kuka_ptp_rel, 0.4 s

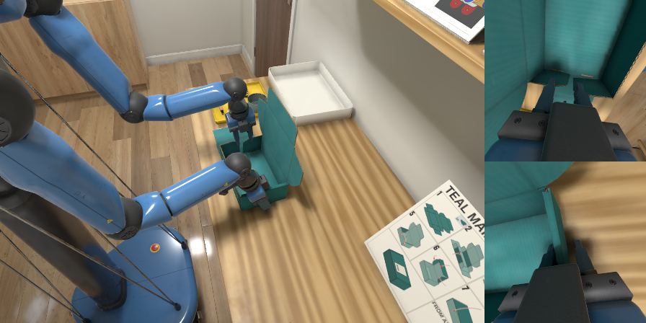R joints -17 6 86 -6 -71 17, 542 -96 25, 38 2 -92, 1 -100 -1, 37. L joints -10 15 88 -2 -96 -81, 546 142 85, 12 1 -99, -99 1 -12, 39. Torso joints 748. Base. Camera 323 -628 867, 18 64 -75, 96 -28 -2

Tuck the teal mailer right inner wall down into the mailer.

R: PTP_REL {A1 1.03, A2 -0.31, A3 1.45, A4 0.41, A5 -1.05, A6 -1.21}
R: GRIP(36.4)
L: PTP_REL {A1 -0.91, A2 0.28, A3 -0.47, A4 -0.05, A5 0.17, A6 0.91}
L: GRIP(39.5)
SET_base({forward 0.1, left -0.2, turn_left -0.05})
